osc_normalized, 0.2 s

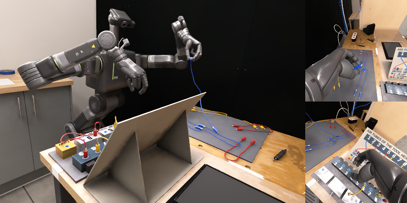R 435 -269 1089, -5 25 -97, 98 17 0, 27, tips 15 26 124, 24 68 125, 6 68 125, -10 40 66, -21 39 60. L 520 76 1221, 16 -51 -85, -95 -31 0, 9, tips 15 -34 124, 23 -58 125, 6 -58 125, -10 -43 56, -22 -42 51. Base. Camera 899 -871 1292, -51 80 -32, 83 56 8

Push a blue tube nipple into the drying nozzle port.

[0.000, 0.003, 0.001, 0.000, 0.000, 0.000, 0.44, 0.000, 0.000, 0.000, 0.000, 0.000, 0.000, 0.000, 0.000, 0.000, 0.000, 0.000, 0.000, 0.000, 0.000, 0.000, 0.000, 0.003, 0.000, 0.000, 0.000, 0.000, 1.00, 0.000, 0.000, 0.000, 0.000, 0.000, 0.000, 0.000, 0.000, 0.000, 0.000, 0.000, 0.000, 0.000, 0.000, 0.000, -0.004, 0.012, 0.119]
